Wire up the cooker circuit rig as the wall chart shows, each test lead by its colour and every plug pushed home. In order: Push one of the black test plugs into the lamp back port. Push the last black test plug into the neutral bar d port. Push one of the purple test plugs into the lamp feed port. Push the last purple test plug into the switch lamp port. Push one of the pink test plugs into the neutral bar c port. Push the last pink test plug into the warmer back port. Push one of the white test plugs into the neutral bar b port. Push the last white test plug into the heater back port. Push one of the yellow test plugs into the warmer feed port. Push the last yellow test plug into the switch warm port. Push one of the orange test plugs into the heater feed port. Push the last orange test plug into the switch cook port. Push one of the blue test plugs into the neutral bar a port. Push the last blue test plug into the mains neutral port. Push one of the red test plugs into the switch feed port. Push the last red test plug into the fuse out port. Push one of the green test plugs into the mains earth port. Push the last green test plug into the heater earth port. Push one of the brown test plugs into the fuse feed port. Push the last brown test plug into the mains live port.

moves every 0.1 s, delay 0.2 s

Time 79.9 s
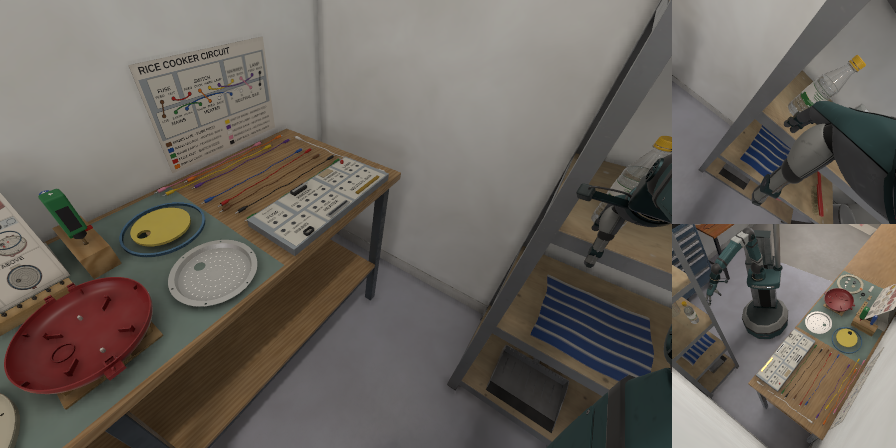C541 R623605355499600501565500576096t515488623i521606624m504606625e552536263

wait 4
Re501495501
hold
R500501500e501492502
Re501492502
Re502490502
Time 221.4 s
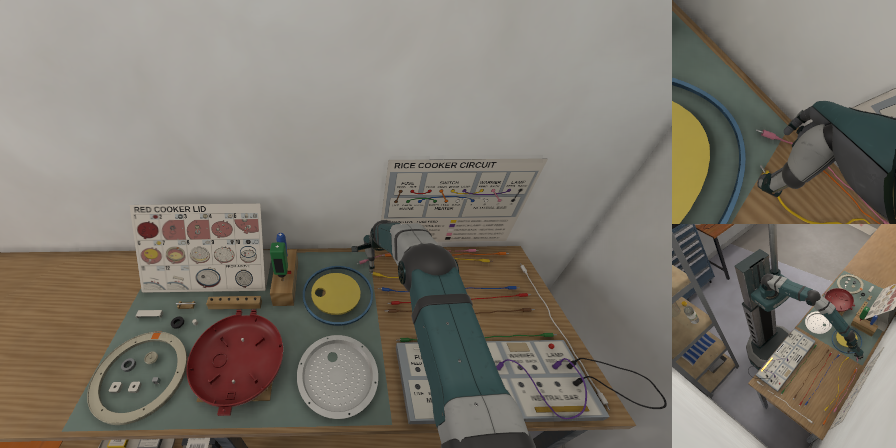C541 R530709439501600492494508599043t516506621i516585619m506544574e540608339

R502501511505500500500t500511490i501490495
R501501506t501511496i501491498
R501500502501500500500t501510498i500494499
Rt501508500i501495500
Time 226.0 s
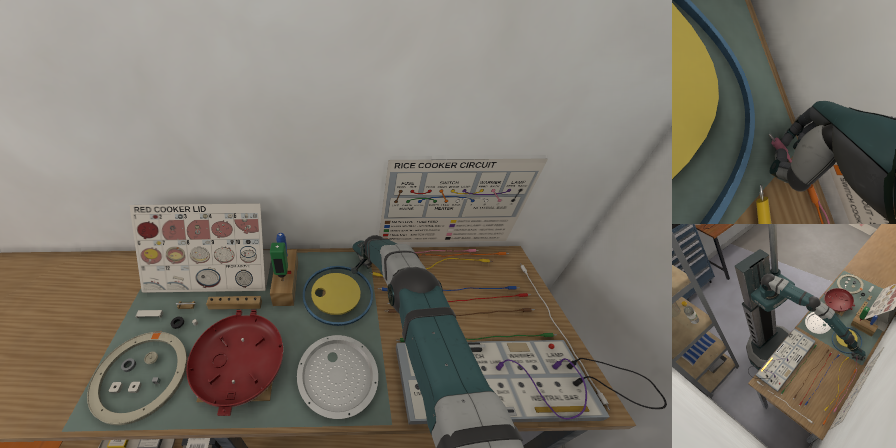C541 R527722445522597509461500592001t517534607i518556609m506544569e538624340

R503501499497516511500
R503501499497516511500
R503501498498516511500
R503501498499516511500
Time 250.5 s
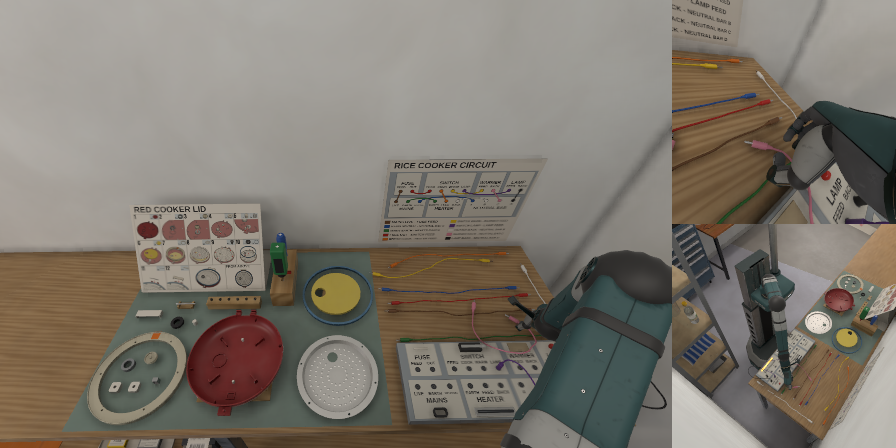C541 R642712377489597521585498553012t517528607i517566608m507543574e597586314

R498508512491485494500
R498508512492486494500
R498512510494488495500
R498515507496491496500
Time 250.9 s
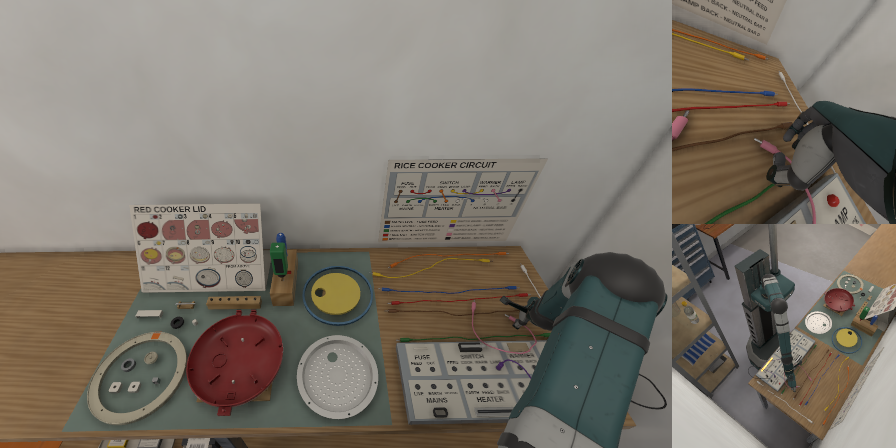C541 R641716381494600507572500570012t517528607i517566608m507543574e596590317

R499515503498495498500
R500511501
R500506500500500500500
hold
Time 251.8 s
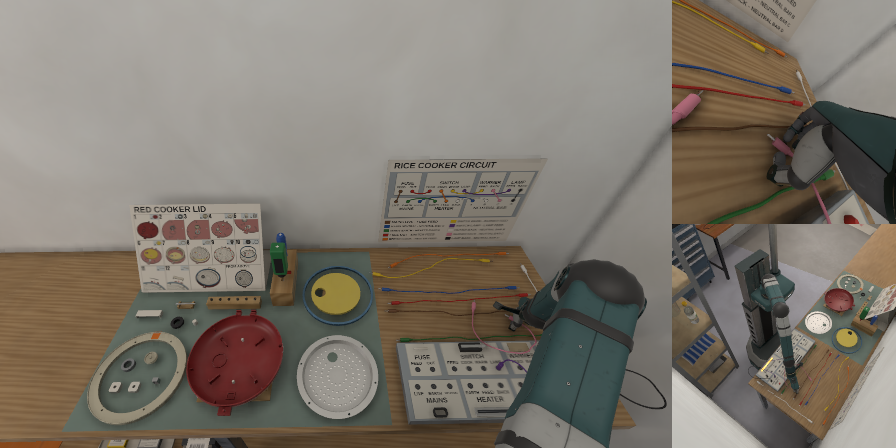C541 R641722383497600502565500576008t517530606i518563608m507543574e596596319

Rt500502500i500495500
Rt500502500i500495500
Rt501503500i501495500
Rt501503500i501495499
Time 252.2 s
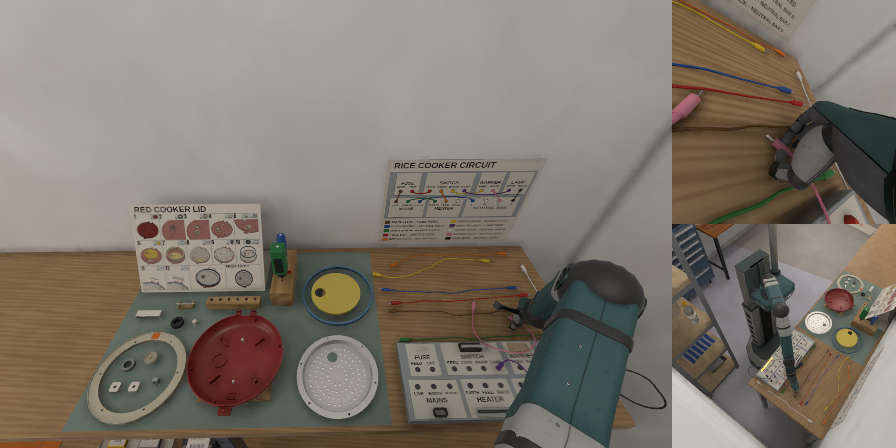C541 R641722383497600502565500576002t517533606i518557608m507543574e596596319

Rt500499500i500499499
Rt500501499i500498498m500500499
Rm500500497
Rt500503499i500497499
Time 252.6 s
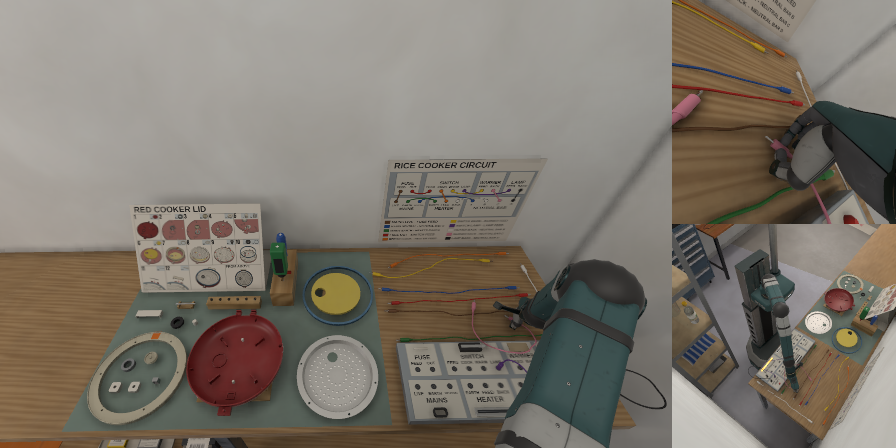C541 R641722383497600502566500576001t518533606i519556608m507543574e596596319

Rt500502499m500500497
Rm500500497
hold
R500501500502503502500
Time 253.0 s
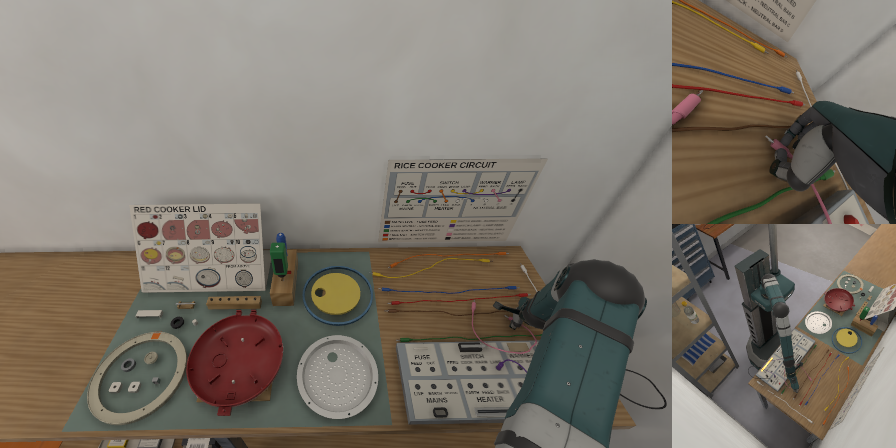C541 R641722383497600502565500576001t518534606i519556608m507543570e596596319

R500501500503507503500
R500501499505510505500
R500501499507513507500
R500501499508514507500
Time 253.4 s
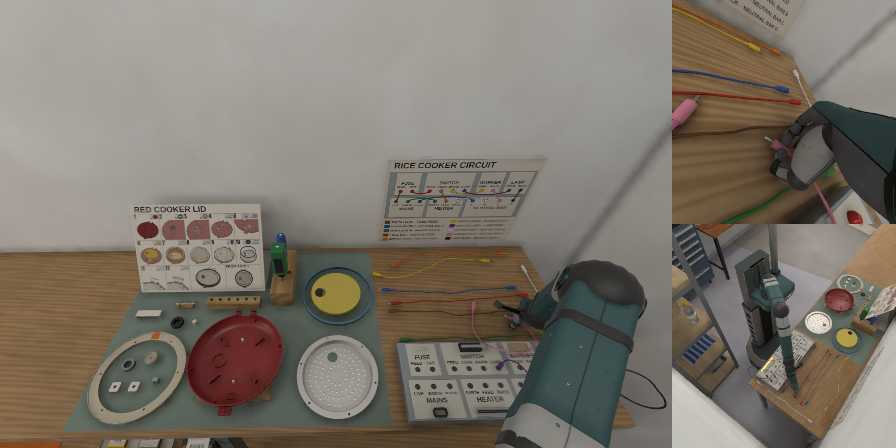C541 R641722383493600507572500570000t518534606i519556608m507543569e596596319

R499501499509514507500
R499501499510514507500
R500501500510514506500
R500502500511514506500
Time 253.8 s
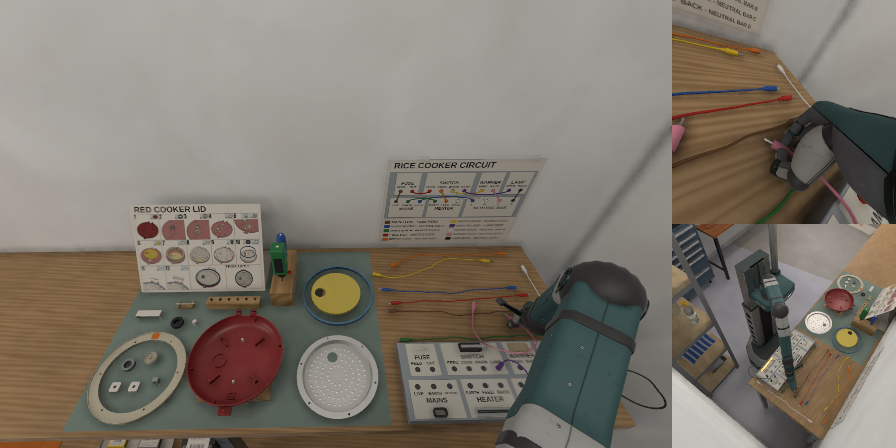C541 R640722383486597522585500553000t518534606i519556608m507543569e597596319

R500502499511513506500
R500502499512513505500
R499502499513512505500
R499502499514512504500
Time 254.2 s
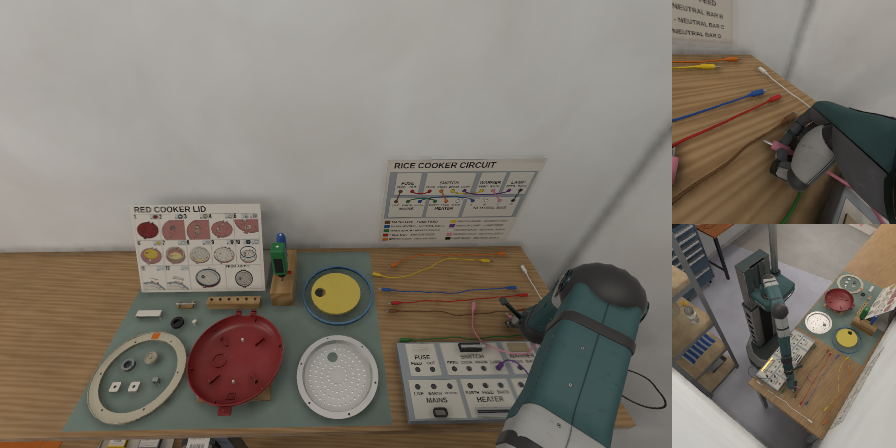C541 R640722384485590540593500536000t518534606i519556608m507543569e598598319

R500502500514511504500
R500502500514510504500
R500502500513509503500
R500502499511506502500
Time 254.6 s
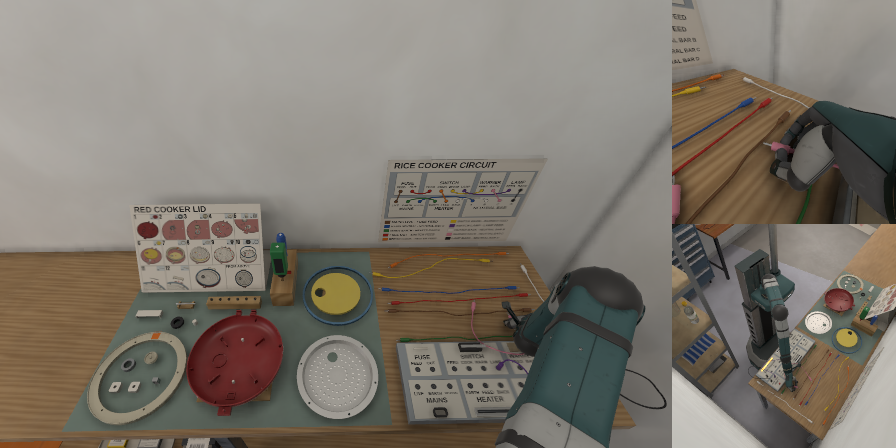C541 R640722385487580559598500521000t518534606i519556608m507543569e598601319

R500502499507504501500
R500501500504502500500
R500501500
R500501500500500500500
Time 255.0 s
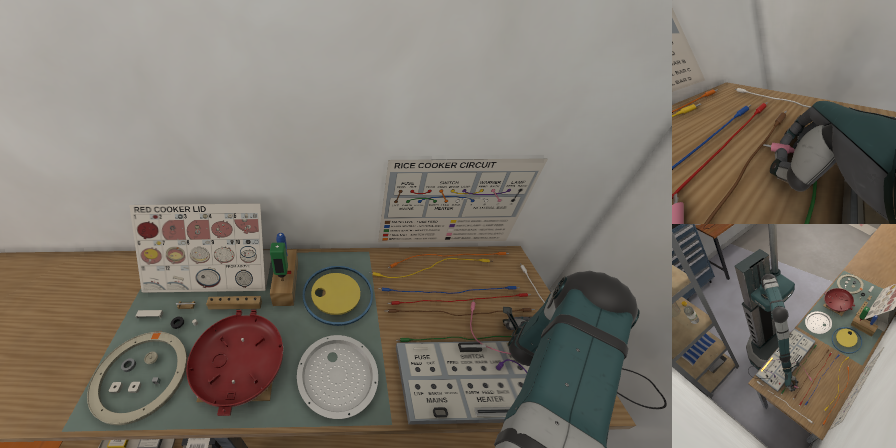C541 R640722385490572569599500514000t518534606i519556608m507543569e599603320

hold
hold
hold
hold
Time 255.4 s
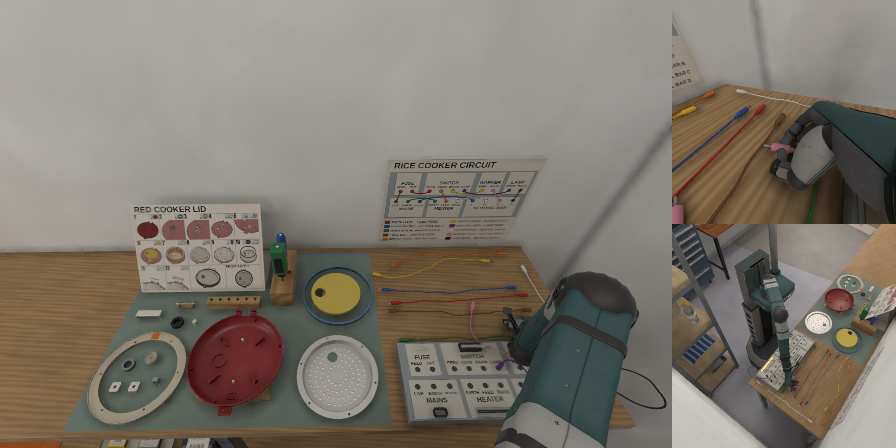C541 R640722385490572569599500514000t518534606i519556608m507543569e599604320

hold
hold
hold
hold
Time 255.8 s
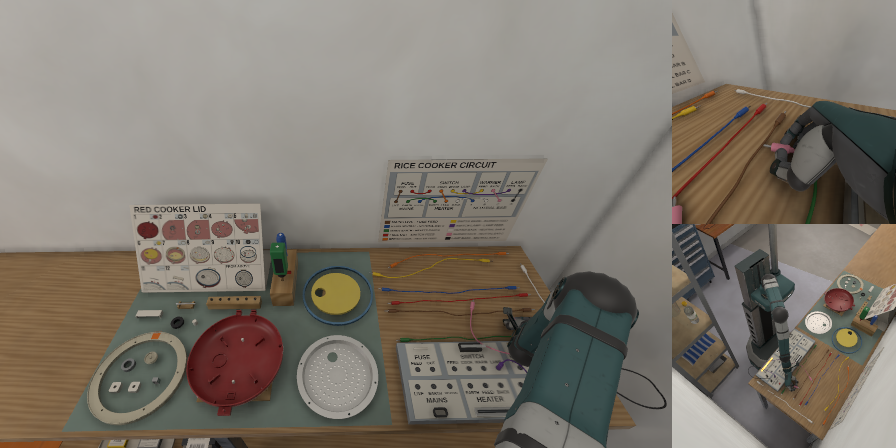C541 R640722385490572569599500514000t518534606i519556608m507543569e599603320

Rt500506497i501493496
Rt501513493i503487492m500501499
Rt502520487i504481486m500501498
Rm500500497
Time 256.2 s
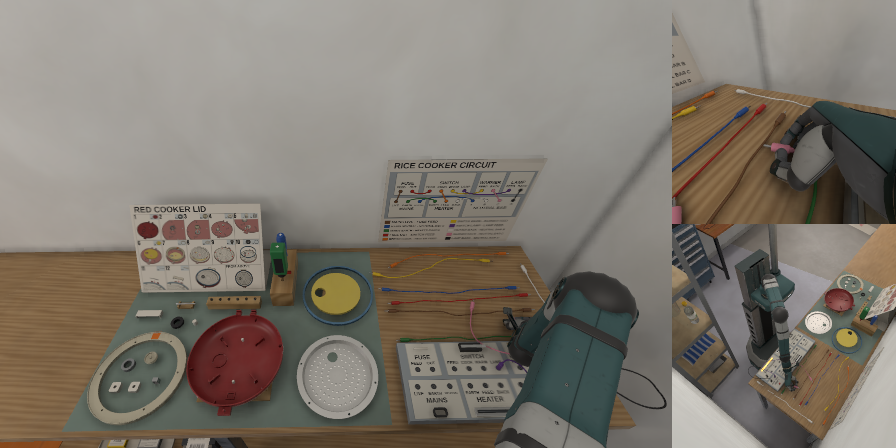C541 R640722385490572569599500514000t518534606i519556608m507544568e599604320

Rt503521487i505480486m500500497
Rm500500497
hold
hold
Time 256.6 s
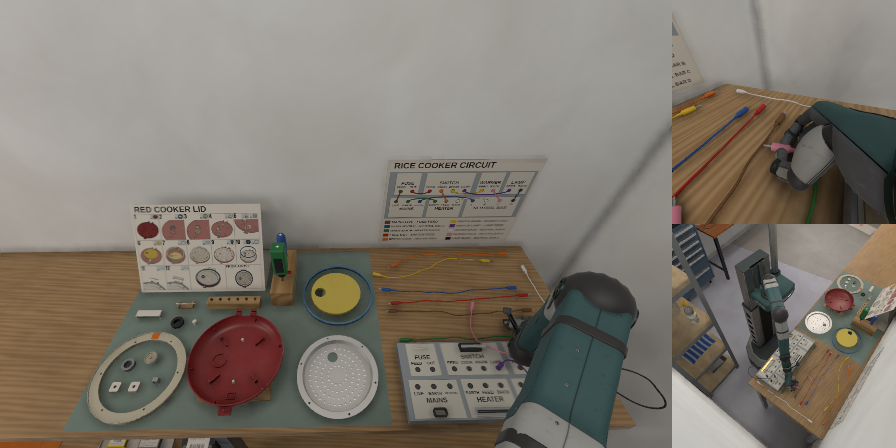C541 R640722385490572569599500514000t518535606i519556609m507544565e599603320

Ri505480485m500501499
hold
R500500500
R500492499499499499500
R500482497498498497500
R501472492495495493500
R502469488492492489500
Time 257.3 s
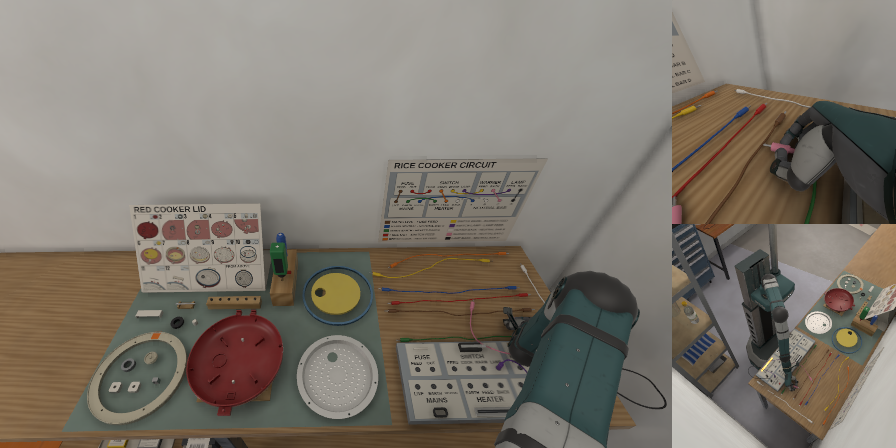C541 R640720384491573568599499515001t518535606i519555609m507545563e598600319

R502467486491491487500
R501467486490491487500
R501467486490490487500
R501467486490490487500
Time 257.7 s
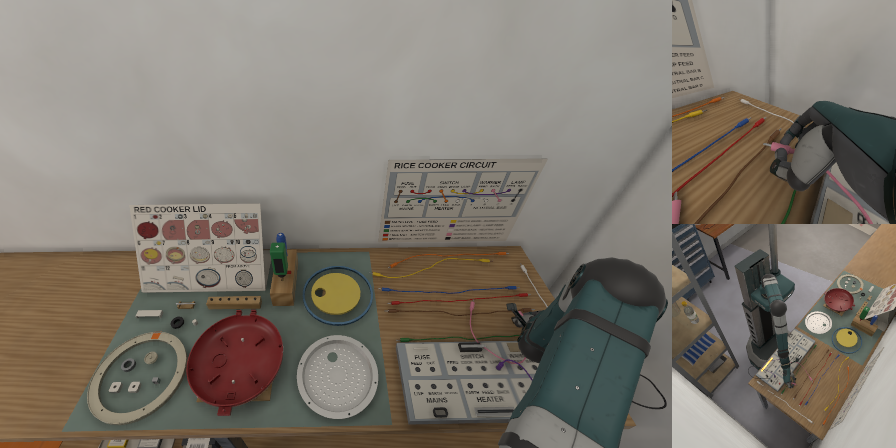C541 R641707379496581559596486526001t518535606i519555609m507545563e597586314

R501467485490491487500
R502467485490491487500
R502468486490491487500
R501468487489491487500
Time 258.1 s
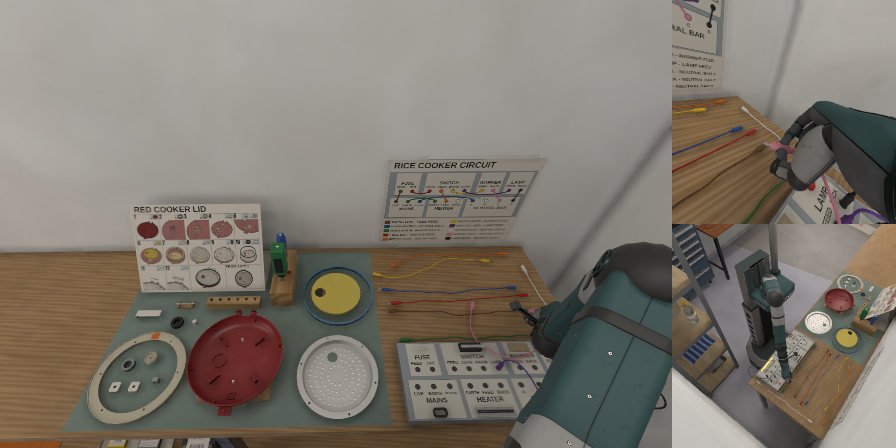C541 R642694372505588546587473541001t518535607i519555609m507545563e594573307

R501469486489491487500
R501472485489491487500
R501478485489491488500
R501485486489491488500
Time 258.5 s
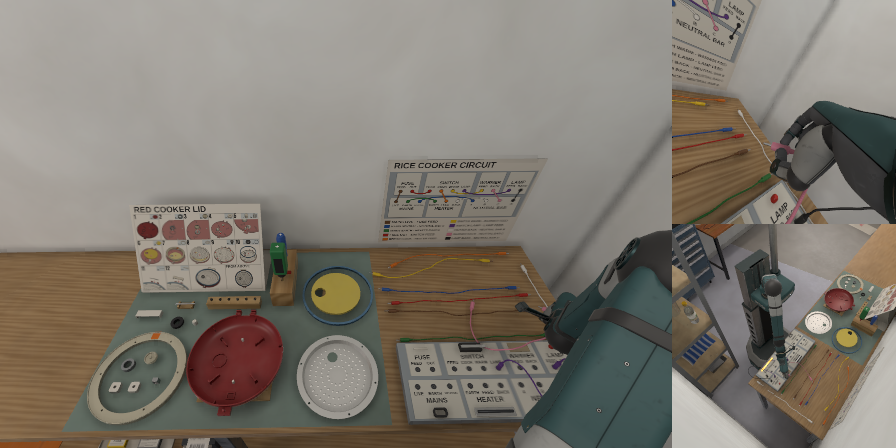C541 R643681365517592534574465557001t518535607i519555609m507545563e589562300

R501492486489491487500
R501498486489491487500
R501503485489491488500
R502506485489492488500
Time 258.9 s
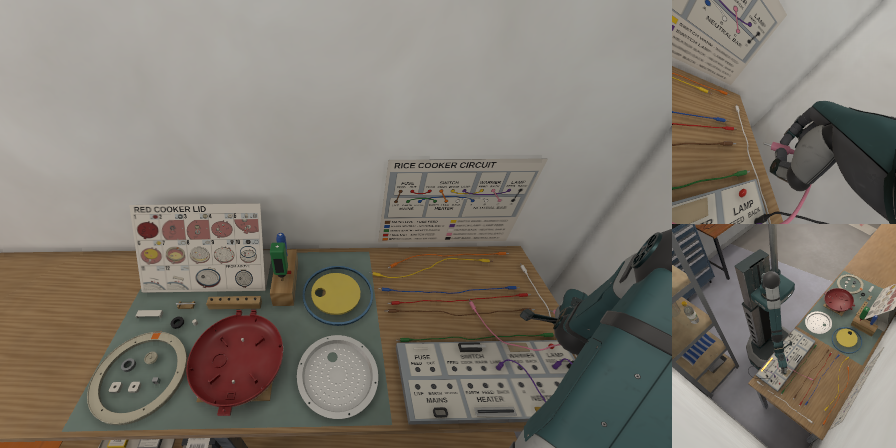C541 R644675359531593522559463572001t518535607i519555609m507545563e586558296

R502507485489492487500
R501508484489492487500
R501508484488492488500
R501508484488492488500
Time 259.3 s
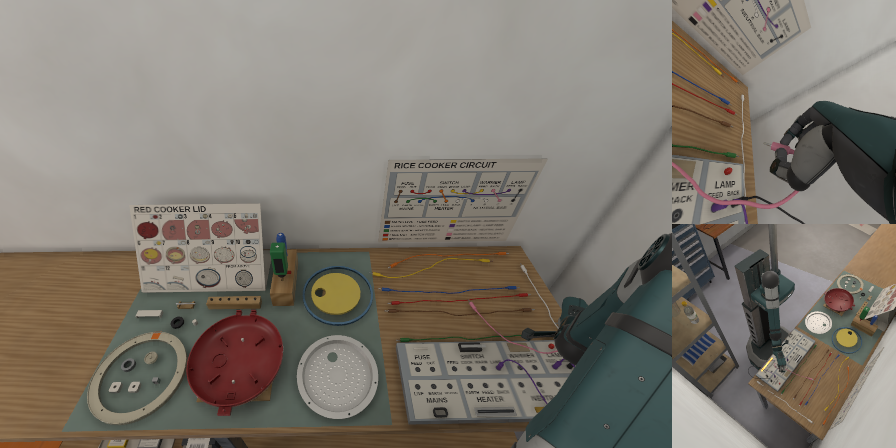C541 R645677352545588512543466584001t518535607i519555609m507545563e588558296

R501508485488492487500
R501508485488492487500
R502508484488492487500
R502508484488493488500
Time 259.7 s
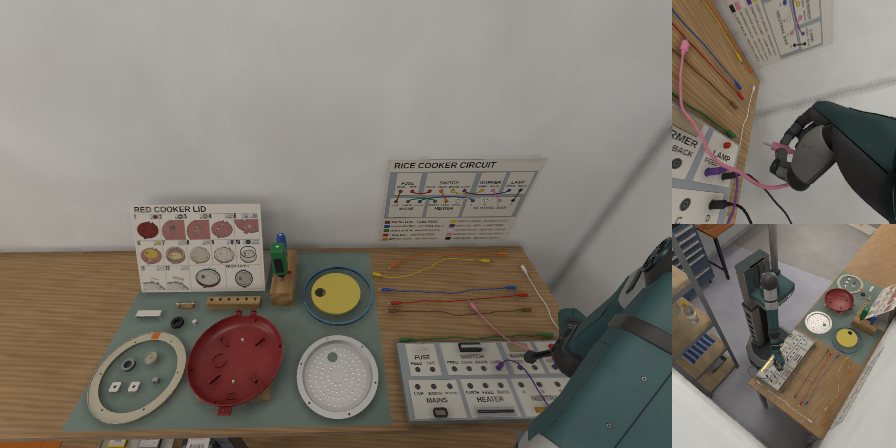C541 R646680346560580504527475593001t518535607i519555609m507545563e590560296

R502509484488493488500
R501510484488493488500
R501516485488493488500
R502523486489494489500
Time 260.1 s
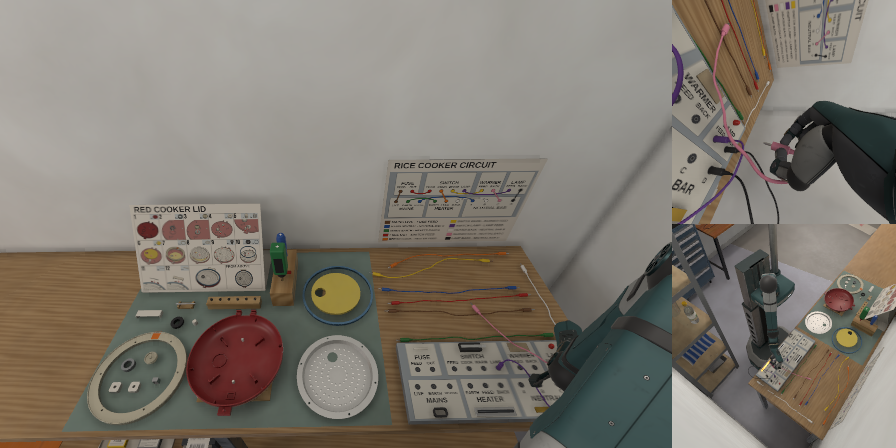C541 R647683339573569499513488599000t518535607i519555609m507545563e593563297

R502531491493496493500
R501533496
R500528499499500499500
R499519499
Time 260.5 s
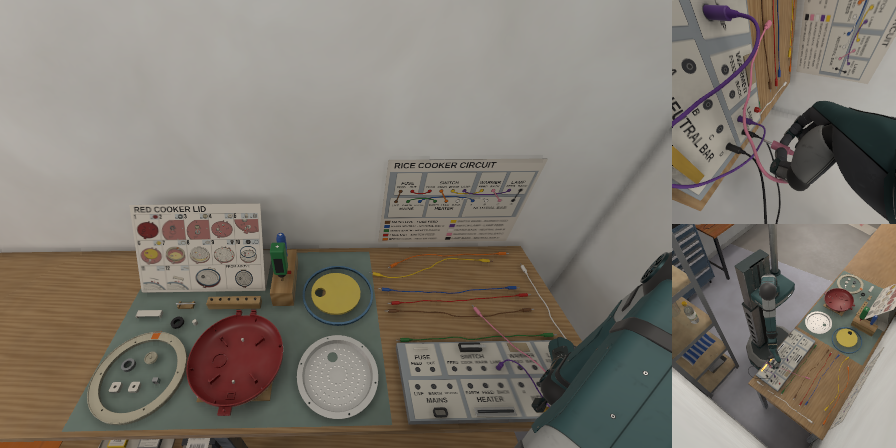C541 R648694334581558497504500600000t518535606i519555608m507545563e600573301

R499510500
hold
hold
R500499500
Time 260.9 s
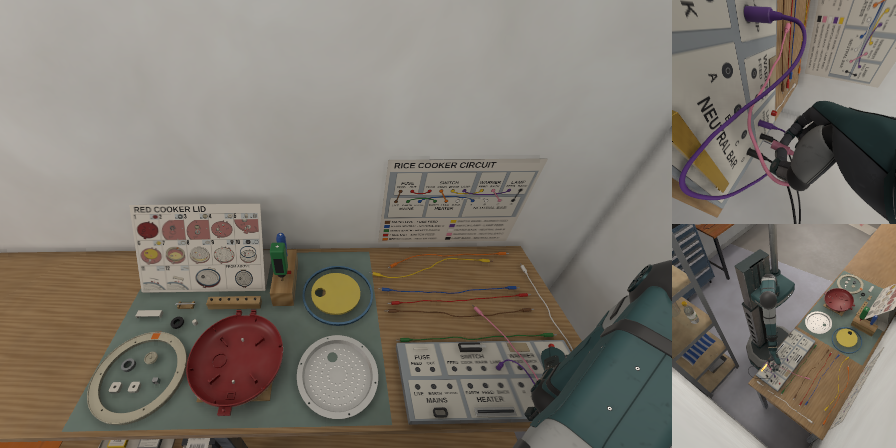C541 R648701334581558497504500600000t518535606i519555609m507545563e602579303

R500499500500500500500
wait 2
R500505500500499497500
R499511500500498494500
R499514500500497492500
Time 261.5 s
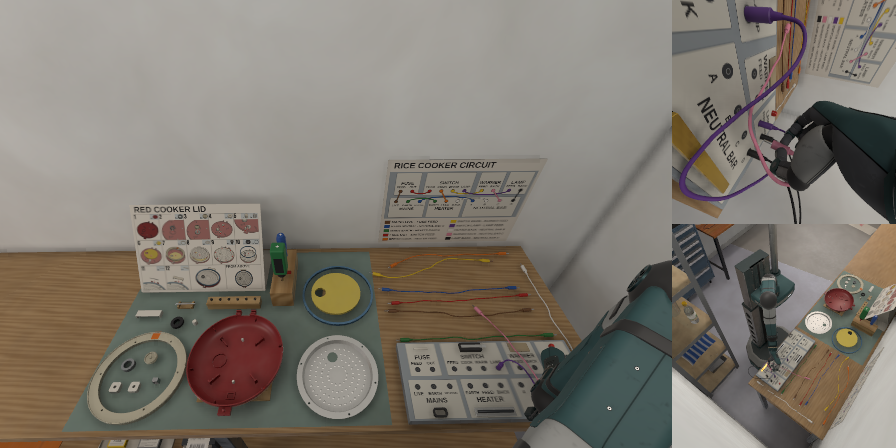C541 R648700334582558497504500600000t518535606i519555609m507545563e603579304

R499513500500497492500
R499510499500498494500
R499507499500499496500
R500505500
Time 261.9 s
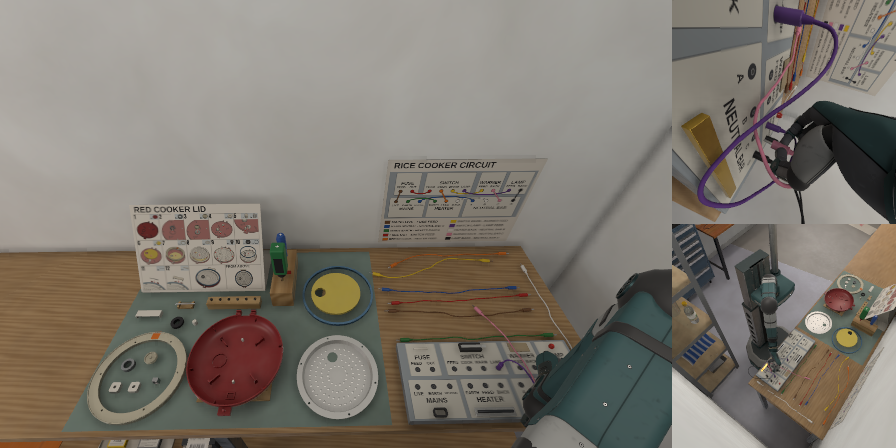C541 R648706334587549500500500600000t518535606i519555609m507545563e606588307

R500504500
R499502500
R499502499
R498501499
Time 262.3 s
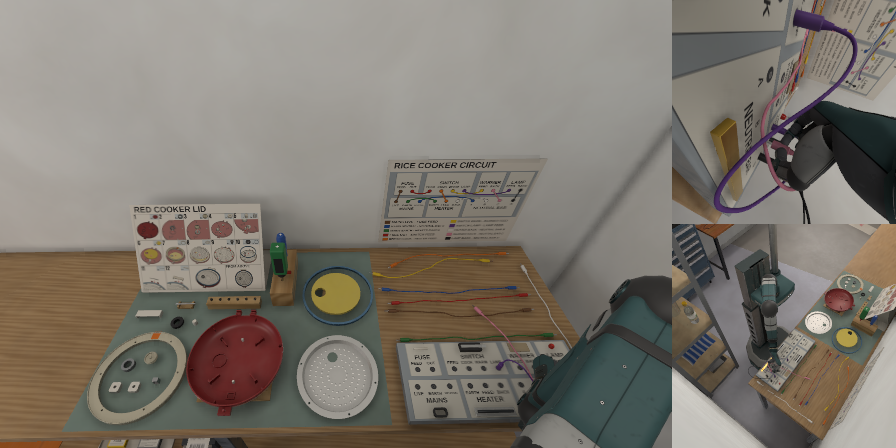C541 R648707334588547500499500600000t518535606i519555609m507545563e606591307

R498501499
R498500499
R498501499
R498501499
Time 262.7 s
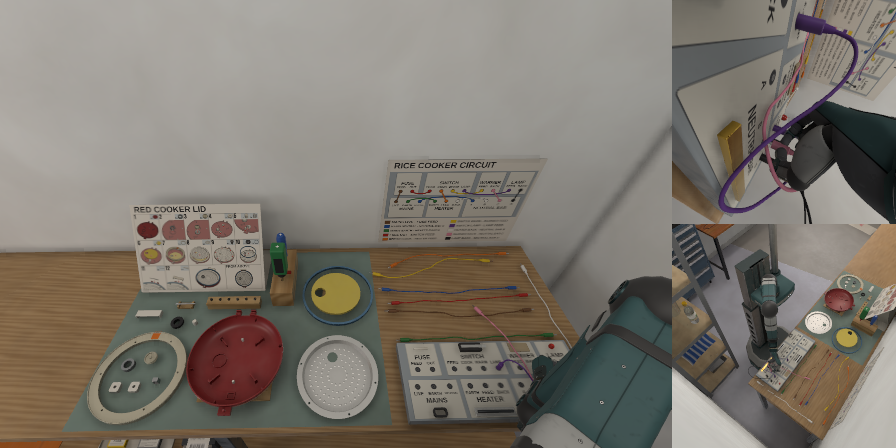C541 R647708334588547501499500600000t518535606i519555609m507545563e606591308

R498501499
R499502499
hold
R500503500
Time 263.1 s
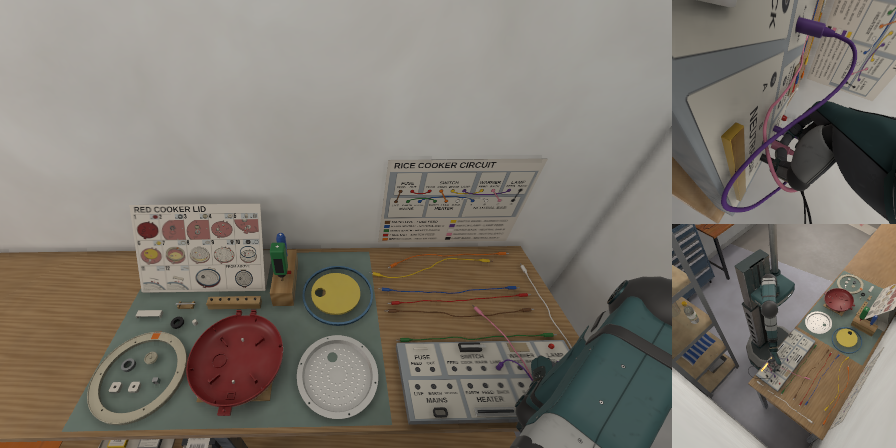C541 R647708333589547501499500600000t518535606i519555609m507545563e606592308

R501503500
R500503500
hold
hold
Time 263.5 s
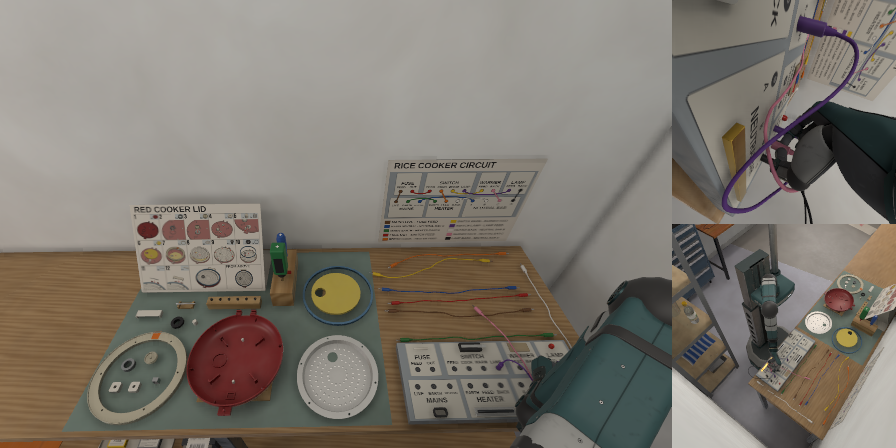C541 R647708334588547501499500600000t518535606i519555609m507545563e607592308

hold
hold
R500501499500501502500
R500502499500501504500
R499502499500502506500
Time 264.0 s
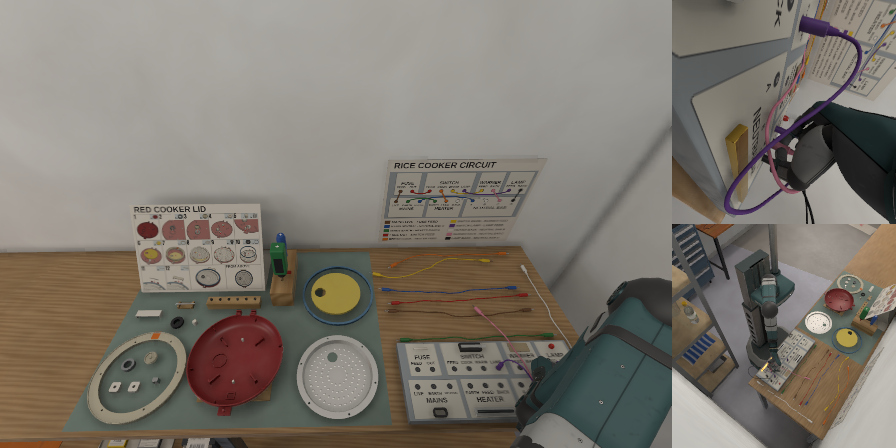C541 R647709334588547501499500600000t518535606i519555609m507545563e607592308

R499501499500502508500
R499501499500503509500
R498500499500503509500t502521486i505479484
R498500499500503509500
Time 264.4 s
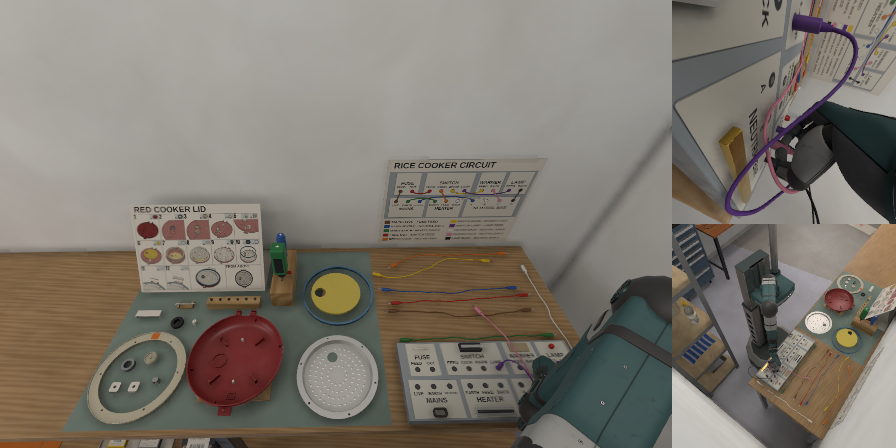C541 R647709333584554498503499600000t518535607i519555609m507545563e606589306

R498500499500503508500
R497502498500502506500
R496505498
R496508498499500501500
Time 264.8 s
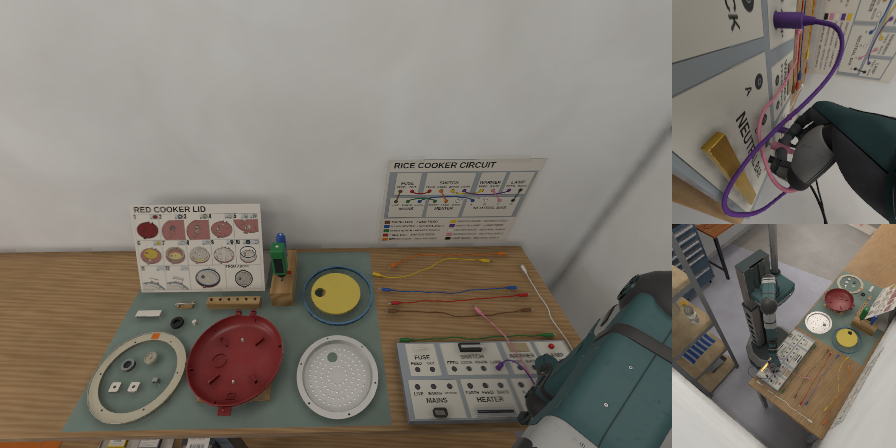C541 R647710333577563495507499600000t518535607i518555609m507545563e605585305

R497510498
R498510498
R498508498
R498505499
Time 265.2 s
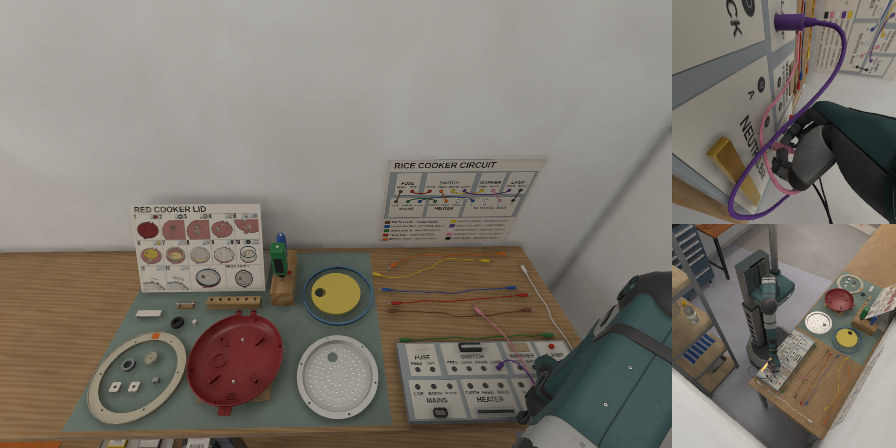C541 R647712333577564495507499600000t517536606i518556610m507545563e606587306

R498503499
R498502499
R498500499
R498499499
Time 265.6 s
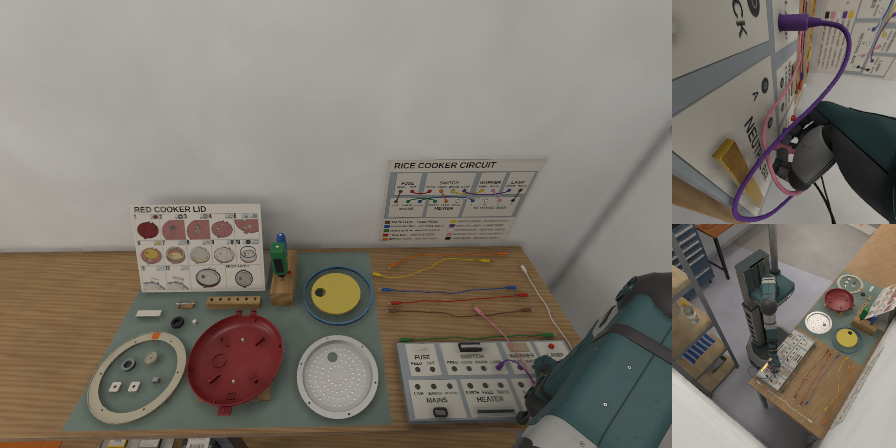C541 R647712333577564495507499600000t516536606i518556610m507545563e605587306

R499498499
hold
hold
hold
hold
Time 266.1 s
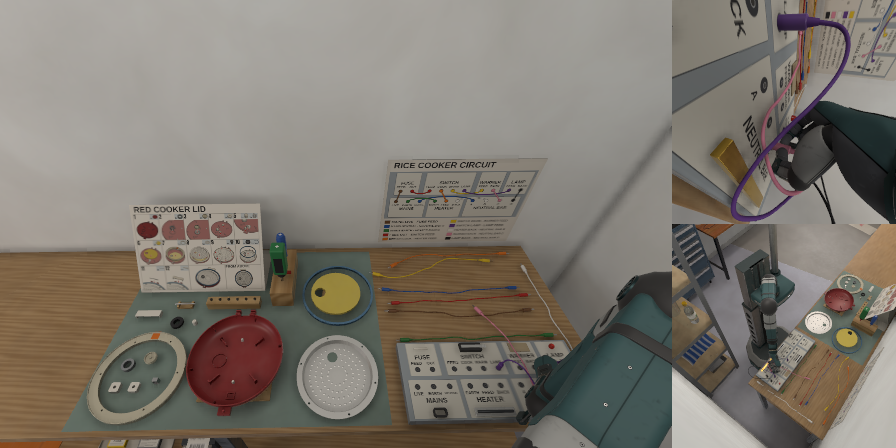C541 R647712333577564494507500600000t517536607i518556610m507545563e605587306

R498499499t502511494i503488493
R498500499t499500500i500499500
Rt500498500i500502500
Rt500495500i500504500
R500501500t500491500i499511498m500499503
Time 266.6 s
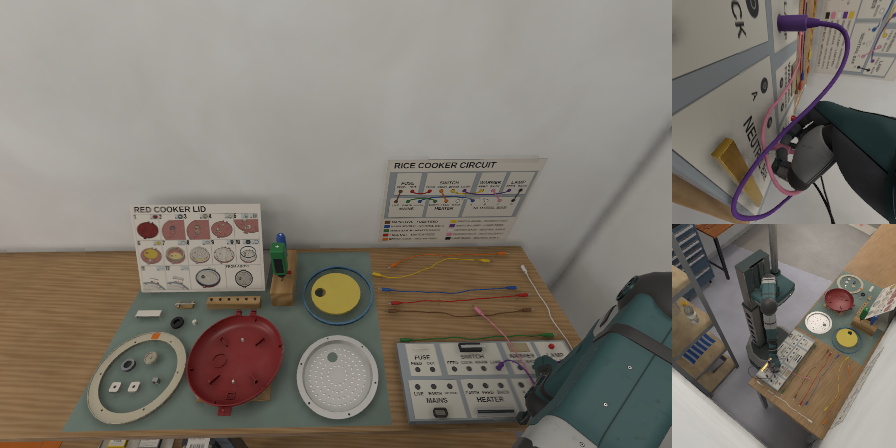C541 R647712333577564494507500600001t517535607i518557610m507545563e606587306

R499500500t500492501i499511497m500499506
R492495501500499500500t500496500i499507498
R485489501500497500500i500501499m500500506
R484478501t500501499i500498500m499500505
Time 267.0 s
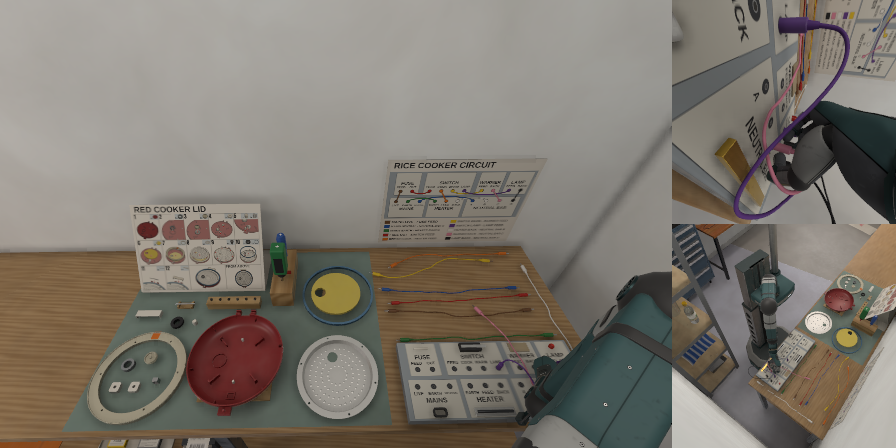C541 R645711333576564495507500600014t517527607i517568608m507544568e605586306

R488467501500498500500m499500504
R493458501m500500503
R497455500
R499453501501501501500m500500501
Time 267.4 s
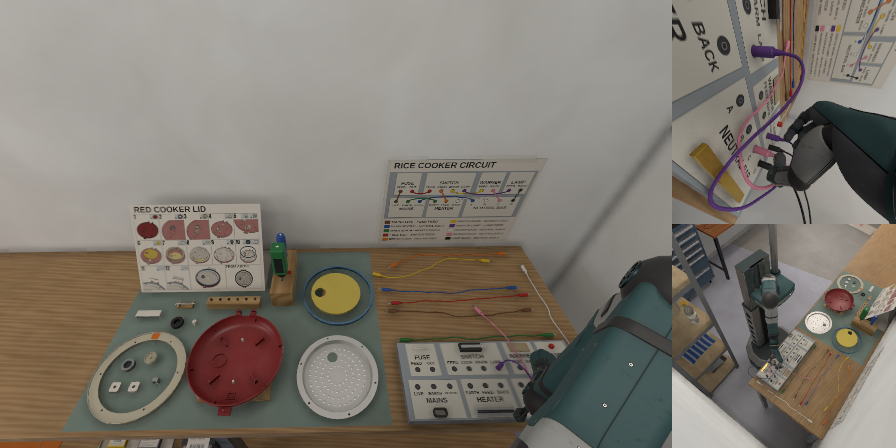C541 R640699334577564497504500600013t517528606i517566608m506544573e598574303

R499453503503502504500
R497463508506505508500
R494475512509507511500
R493488514511508513500
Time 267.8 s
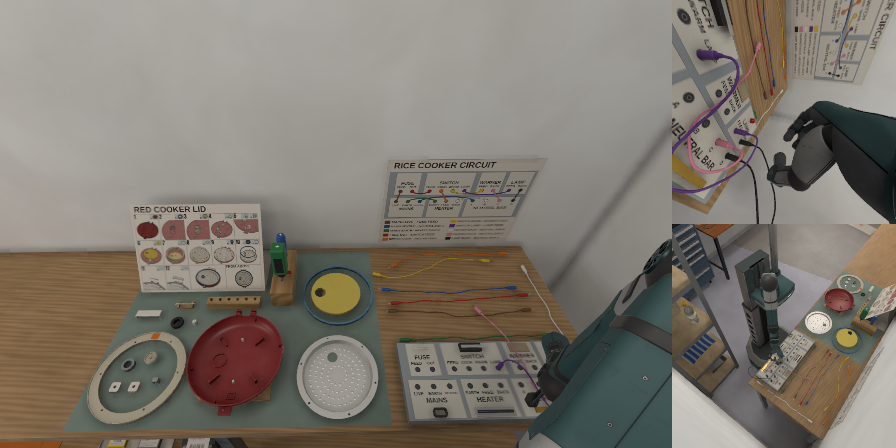C541 R639681335573569498507496600012t517528606i517566608m506544574e587557294

R493496514511509514500
R493500515510509514500
R493501515510509514500
R492501515510509514500
